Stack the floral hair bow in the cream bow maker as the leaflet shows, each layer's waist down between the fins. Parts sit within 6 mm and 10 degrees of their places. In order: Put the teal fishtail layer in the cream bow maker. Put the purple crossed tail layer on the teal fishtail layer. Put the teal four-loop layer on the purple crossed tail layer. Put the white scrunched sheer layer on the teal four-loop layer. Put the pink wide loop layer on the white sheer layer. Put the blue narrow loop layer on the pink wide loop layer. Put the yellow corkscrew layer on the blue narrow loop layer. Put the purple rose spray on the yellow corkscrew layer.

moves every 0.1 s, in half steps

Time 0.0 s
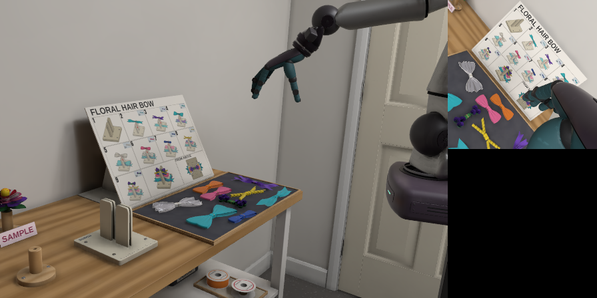C515 R533541559500600500404500527096t515488623i521606624m504606625r487607622l472604602e646471541

R502500502
Rm500498500
Ri498500500m500481499r500489501l500498501
Ri496500500m500456485r500458494l502476507
Ri495500500m502444462r502436467l506446496
Rm502457456r503448447l507438468
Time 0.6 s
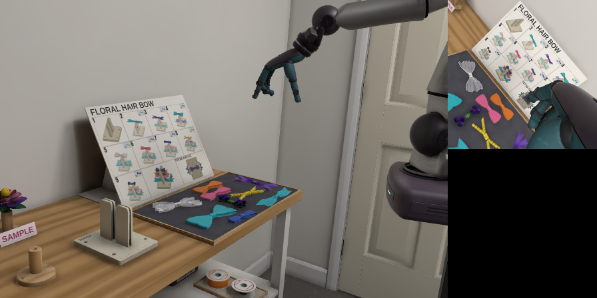C515 R533541559500600500404500527081t515488623i518606624m504563611r488565615l474579609e646471541

Ri498500500m502481468r502476454l504461454
Rm501495486r501496475l502487462
Rm500499493r500500493l500501484
Rm500500495l501500495
Rr500500498 B502505500
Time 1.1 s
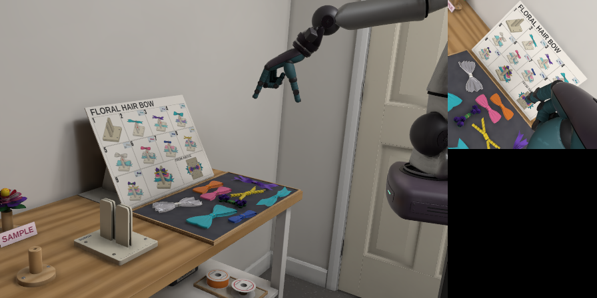C515 R533541559500600500404500527072t515488623i516605624m506544575r490540568l479539561e646471541

Rl500500498 B506517500
Rl500500499 B510531500
R496500493l500500499 B514543500
B517550499
B517549499
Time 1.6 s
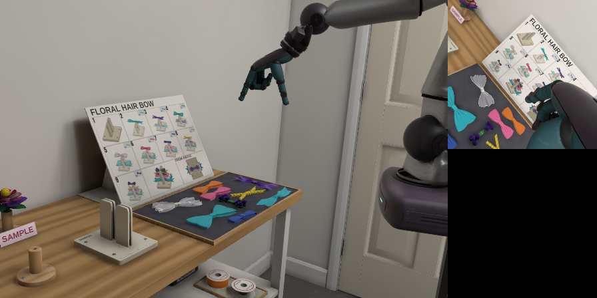C515 R523541544500600500404500527072t515488623i516605624m506544574r490540566l478539560e635471526

B514542500
B510529500
B505514500
hold
hold
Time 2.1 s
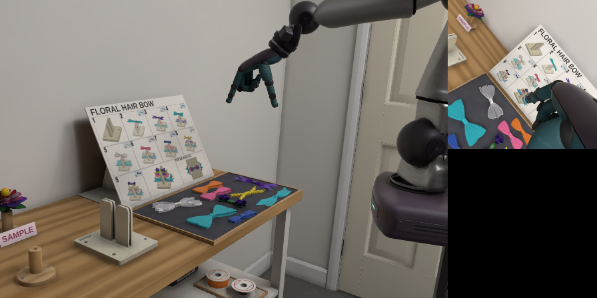C515 R514541532500600500404500527072t515488623i516605624m506544574r490540566l478539560e627471514

hold
hold
hold
hold
hold
R509514512t500509501i499491501
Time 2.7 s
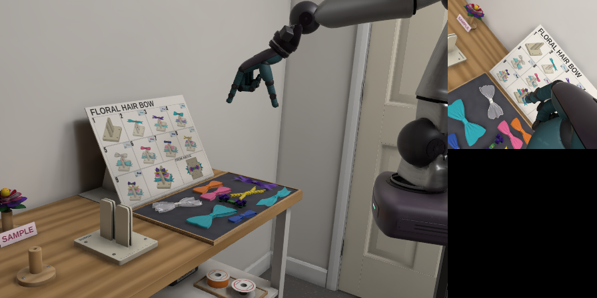C515 R515541532500600500404500527072t515488623i516605624m506544574r490540566l478539560e627471514

R518530523500502500500t500512501i499489501
R530554542500506500500t500513501i500487501
R537572555500508500500t500512500i500487500
R544586566500512500500t500513500i500487500
R547590569500512500500t500513500i500488500
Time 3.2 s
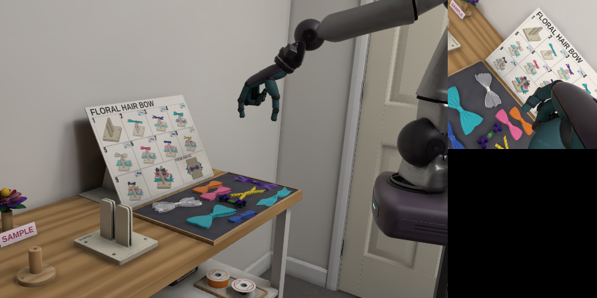C515 R520553541500600500405500531044t515506624i515586625m506544574r490540566l478539560e628471514

R549592571500514500500t500512500i500489500
R549592571500514502500t500504500i500495500
R549594569500514502500t500502500i500496500
R546592567500514500500t500502500i500498500
R543584564502514500500t500503500
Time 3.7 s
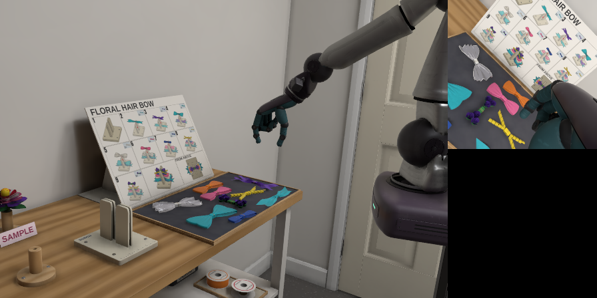C515 R530573556500600499408500540029t515516624i515576625m506544574r490540566l478539560e620471513

R540576558502512500500t500502500i500498500
R537570555502512500500i500499500
R535568554500510500500t500504500i500496500
R534568552500510500500t500501500i499500500
R534568550500510500500t500501500i500501500
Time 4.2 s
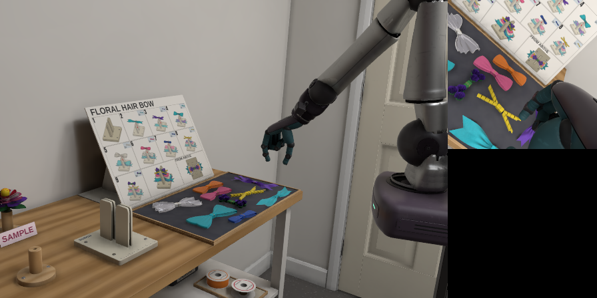C515 R538589567500600499412501548024t515520624i515573625m506544574r490540566l478539560e605472515

R536570549500510502500
R536572547502510501500
R531574546502508501500
R526574541502506500500
R517564529502504500500
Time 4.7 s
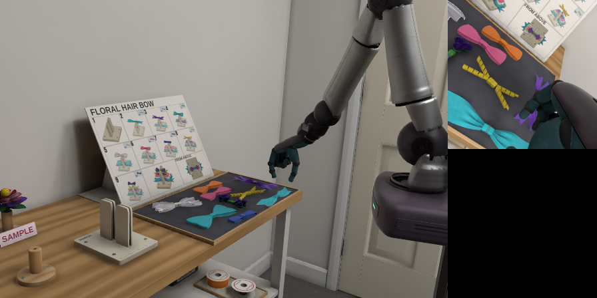C515 R545603576500600499415500553025t515519624i515575625m506544574r490540566l478539560e588477526

R510550516
R506530507
hold
hold
hold
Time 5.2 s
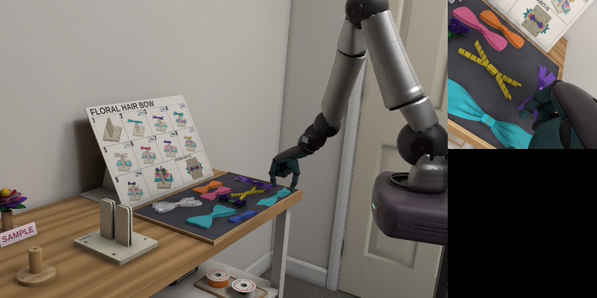C515 R546612579500600500416500554025t515519624i515575625m506544574r490540566l478539560e579481529

hold
hold
hold
R502498500
R504498499
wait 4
R500500502
R500504502
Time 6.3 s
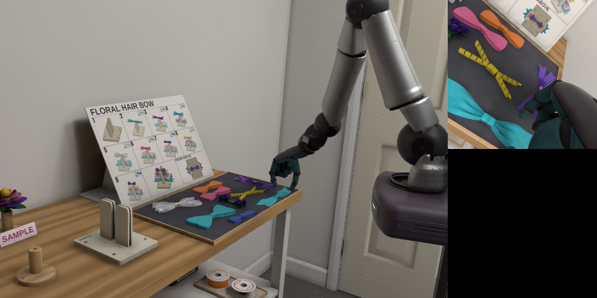C515 R547612579500600500416500554025t515519624i515575625m506544574r490540566l478539560e579481529

R500506502
R502508501
R502508500
R502510500
R502510500
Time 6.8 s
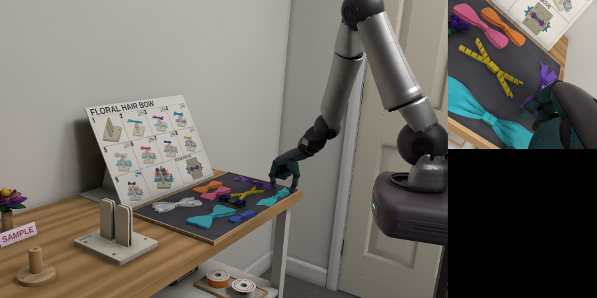C515 R547614579500600500416500555025t515519624i515575625m506544574r490540566l478539560e577483530

R502508500t500497500i500502500
hold
R500500500t500498500
R497500503
R493500506
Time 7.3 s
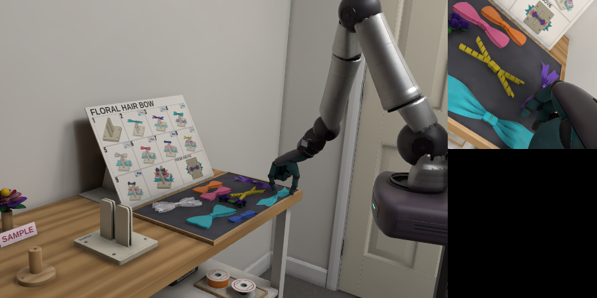C515 R546615580500600500416500554028t515517624i515577625m506544574r490540566l478539560e575484530

R489500507
R490498509
R490498509
R490498509
R493498506
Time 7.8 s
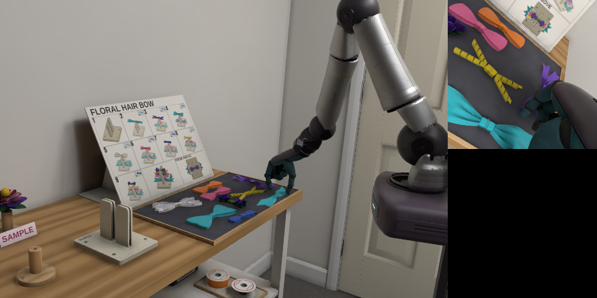C515 R543615581500600500416500554028t515517624i515577625m506544574r490540566l478539560e574484531

R497498503
hold
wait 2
Rt500502500i500498500
R504500499t500505500i500496500m500500499
R505500497t500502500i500498500m501500500
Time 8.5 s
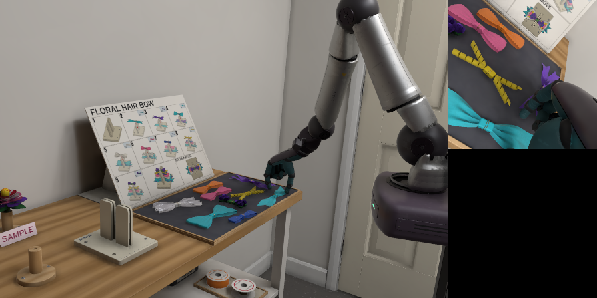C515 R543615582500600500416500554026t515519624i515575625m506544574r490540566l478539560e574484531

R507500496t500506499i500495499m500500499
R509500496t500499500i499500500m500500501
R507504496i500501500
R506508499
R502512500i500501500
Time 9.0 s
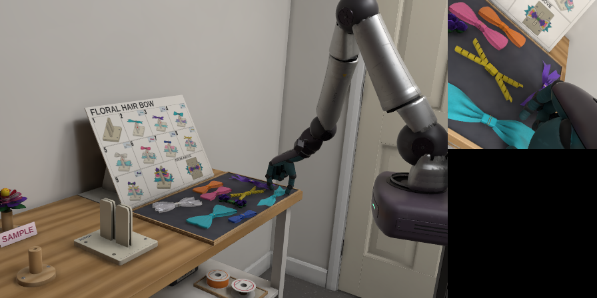C515 R544615581500600500416500554024t515520624i515574625m506544575r490540566l478539560e574485531

R502512500
R502498500
hold
hold
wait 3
R502500500t500505500i500496500
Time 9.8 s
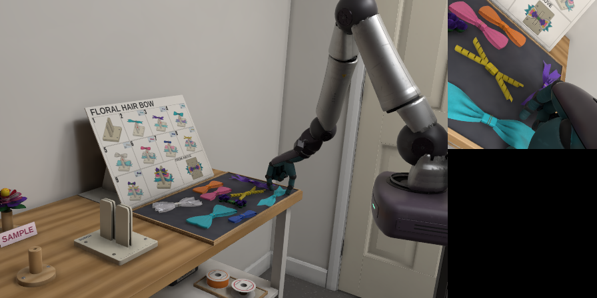C515 R544616581500600500416500554025t515519624i515574625m506544575r490540566l478539560e573485531

hold
Rt500505500i500496500
Rt500504500i500496500
Rt500504500i500496500
Rt500504500i500495500
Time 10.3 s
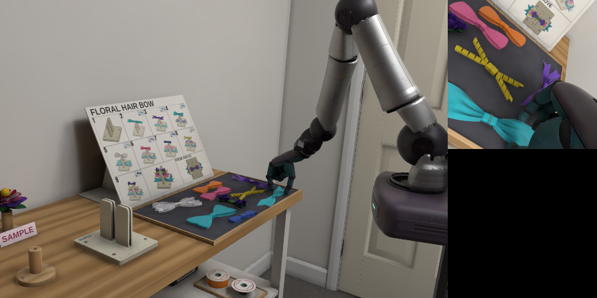C515 R544616581500600500416500554018t515525624i515571625m506544575r490540566l478539560e573485531

Rt500500499i500499500
Rt500504499i500495499m500500499r500500499
Rt500508498i501491498m500500497r500500497l501500497
hold
Rt501508498m500500497r500500497
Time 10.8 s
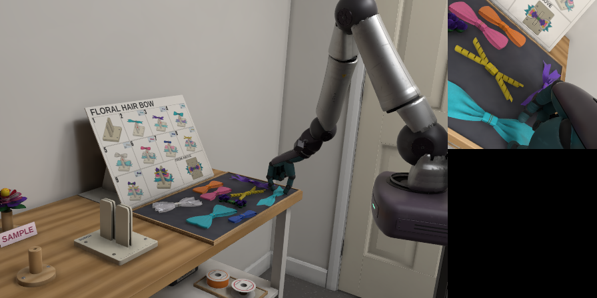C515 R544616581500600500416500554015t515526624i515569625m506544572r490540563l479539557e573485531

Rm500500497r500500497l501501497
Rm500500497
Rm500500497r500500497
Rm500500497r500501497l500500498
hold
Rm500500497r500501497l500500498
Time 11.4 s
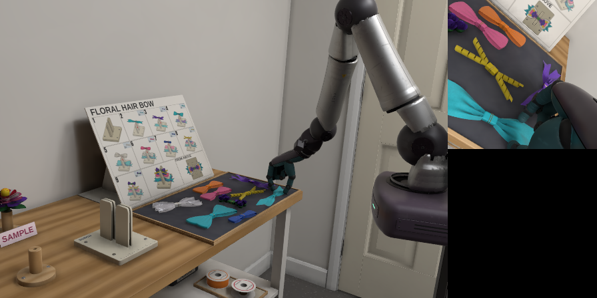C515 R544616581500600500416500554015t515527624i515569625m506544567r490540559l479540554e573485531

R502484500
R500464498m500500497r500501498l500501498
R481440482
R456428459500502500500
R429434434t500508499i501491498m500501499r499502499l500501499
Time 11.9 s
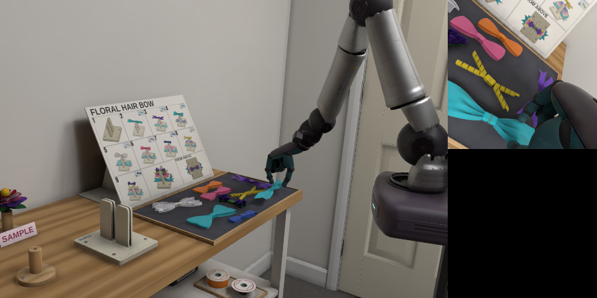C515 R541608578500600500416500555015t515527624i515569625m506544564r490541556l478541551e582479526

R412448420500504500500
R403462409
R398470406
R398472406500504500500
R400472406
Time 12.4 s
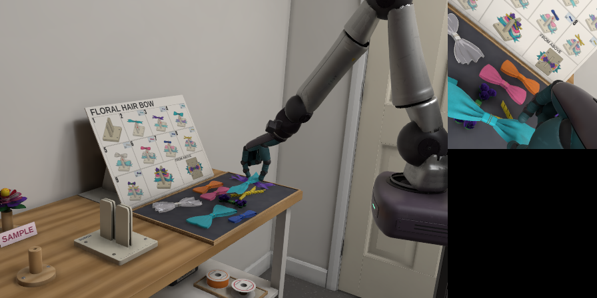C515 R520599560501600500418500557015t515526624i515569625m506545563r490543556l478542551e587476516

R400470406500504502500e482506459
R400470406e477510462
R400470406500504502500e472512466
R400470406e467516473
R401470408498504500500e464518476
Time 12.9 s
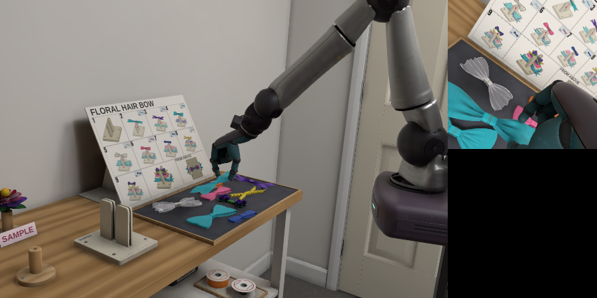C515 R498593540500600501419500559015t515526624i515569625m506545563r490543556l478542551e582478508

R401470408e457522475
R401472408498504500500
R398474406
R398478406500504500500
R398484406
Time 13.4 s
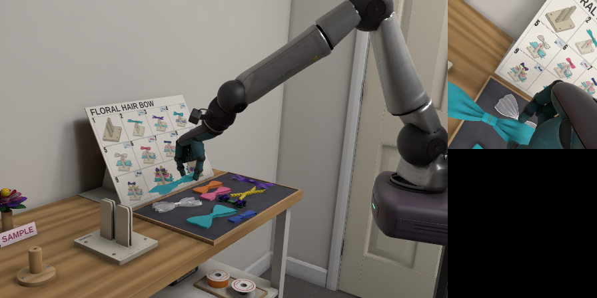C515 R475587520500600500421500561015t515526624i515569625m506545563r490543556l478542551e571484503

R398492406500504502500
R400498406
R406504411e425570485
R414508419e428572490
R430508438
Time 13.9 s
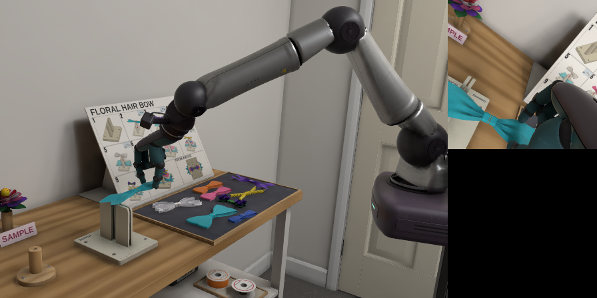C515 R453587500500600500422500563015t515526624i515569625m506545563r490543556l478542551e556497499

R448506454
R471504472
hold
R498498499500502500500
hold
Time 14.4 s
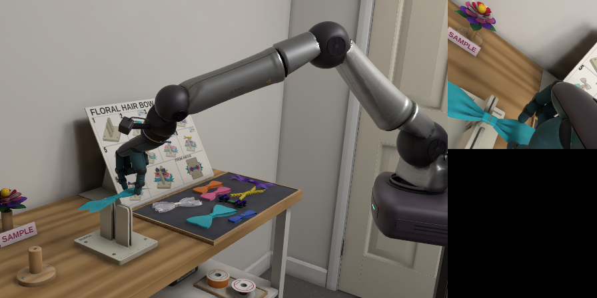C515 R446588494500600500422500563015t515526624i515569625m506545563r490543556l478542551e551504497

R502498501
hold
R502502500
R500510500
R498518499
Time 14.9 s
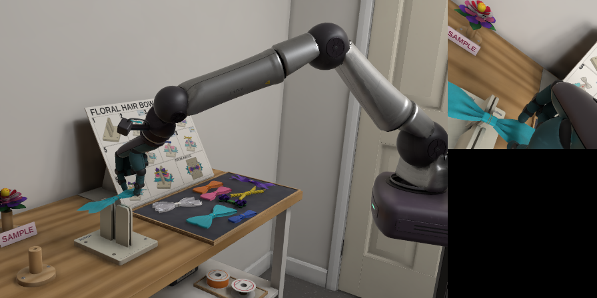C515 R446589493500600500423500563015t515526624i515569625m506545563r490543556l478542551e550504497

R500524500
R500528500
R502536501
R502546501
R502562501
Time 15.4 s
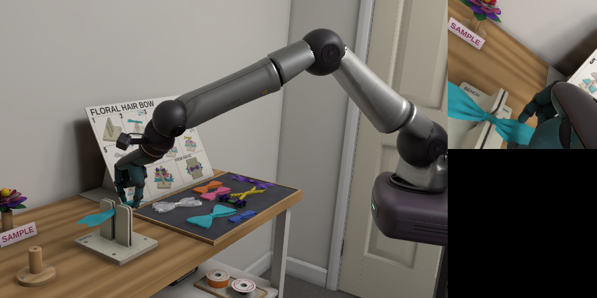C515 R446597493500600500423500563015t515526624i515569625m506545563r490543556l478542551e548508496

R502572501e480534484
R502578501e479538482
R502570501e482536484
R502554501
R502536501
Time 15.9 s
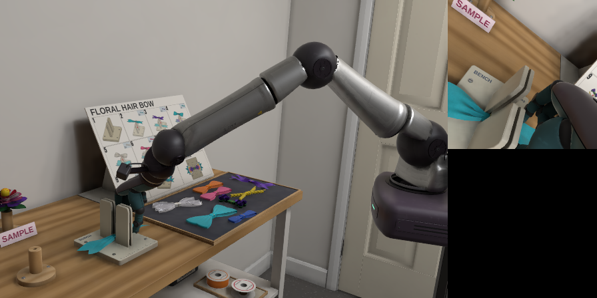C515 R446612493500600500423500563015t515526624i515569625m506545563r490543556l478542551e544514494

R504518501
hold
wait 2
Rt500506499i501495499
Rt500501500i500499500
Rt500498500i500502500
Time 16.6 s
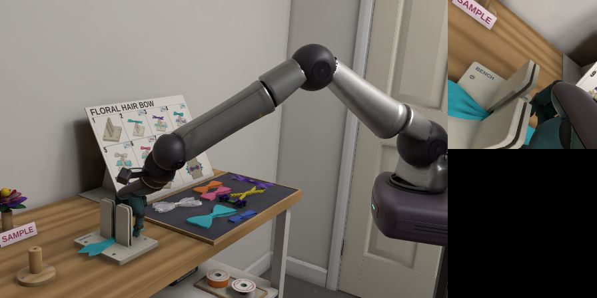C515 R446614493500600500423500563016t515526625i515569625m506545563r490543556l478542551e543516493

Rt500496500i500503500
Rt500495500i500505500
hold
Rt500496500i500501500m500500501
Rt500496500
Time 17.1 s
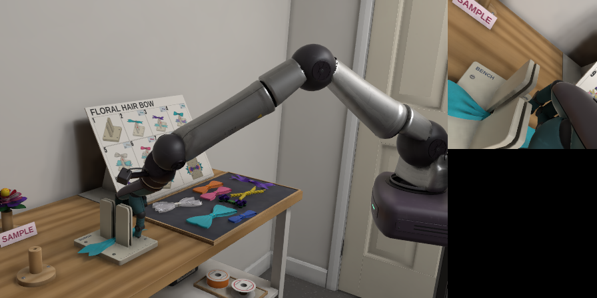C515 R446614493500600500423500563023t515521625i515574625m506545563r490543556l478542551e543516493

R500492502t500496500i500501500m500499504r500499502l500499501
R500472502t500498500m500500506r500498506l501498505
R509452510m500500506r500499505l500498504
R530440534500502500500m500500506r500499503l501499506
R554446564500508500500m500499505r500498504e540432522
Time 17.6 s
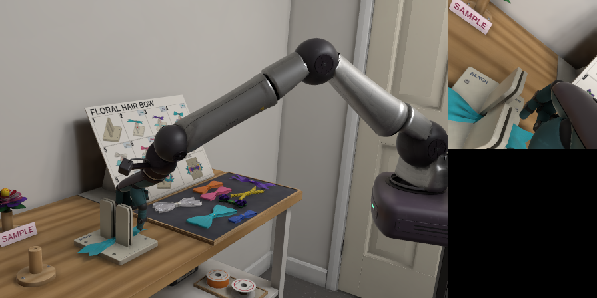C515 R447608495500600500423500564027t515518625i515575625m506544570r490541561l478539555e546511495

R572464588500518500500l501500504e543434519
R580484597500528500500l500500502e540446511
R582496598500538500500m500500501r500500502e533460509
R582500596500544500500l500500501e528468506
R579500595500546500500r500501501e524474505
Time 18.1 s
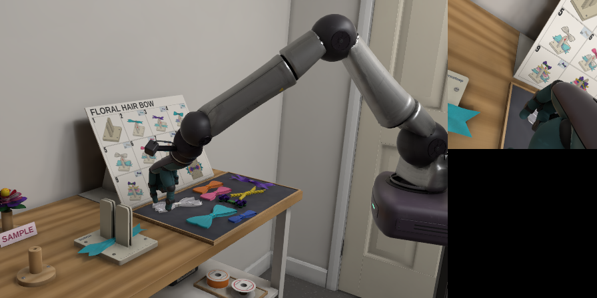C515 R463604514499600500438500578027t515518625i515575625m506543574r490539565l478539559e554499498

R579500595500546498500r500501501e520478508
R579498593500546498500e517482510
R579500595500548498500e515484513
R579500593500548500500e511486514
R579500595502548500500e510488516
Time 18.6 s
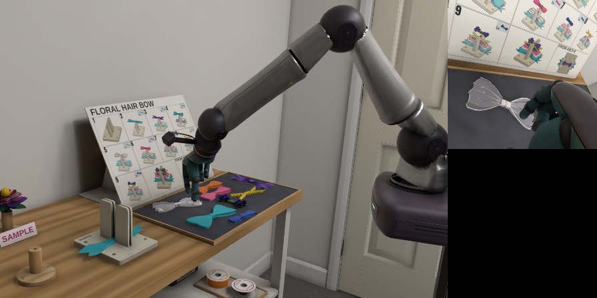C515 R480604534500600500469500595027t515518625i515575625m506543574r490540566l478539560e558495500

R579500595502546500500e508490519
R579500595500546498500e505492521
R579500595500546498500e505490538
R577500593500546500500e505490546
R579500593500546500500e505492546
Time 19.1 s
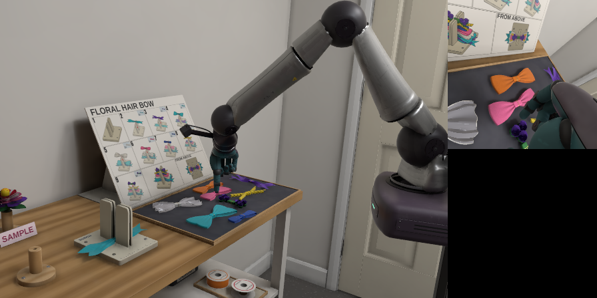C515 R497604555500600500503500600027t515518625i515575625m506543574r490540566l478539560e560492506

R577500593500546500500e501496539
R579500593500548500500e501498549
R579500595500548500500e502498555
R579500595500546500500
R579500595500546498500e504502563
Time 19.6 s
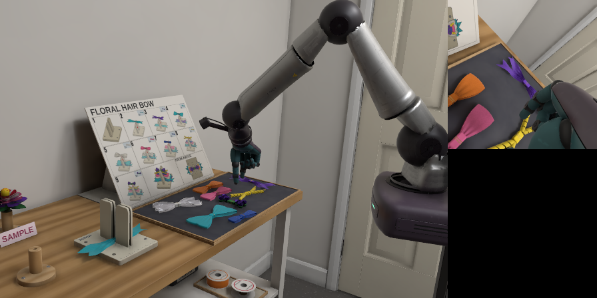C515 R513605575499600500538500593027t515518625i515575625m506543574r490540566l478539560e561491517

R581502594500544498500e505504565
R579506595500542500500e505506567
R574518588500532500500e505510567
R562528574500520500500e501514559
R542536548e493518543
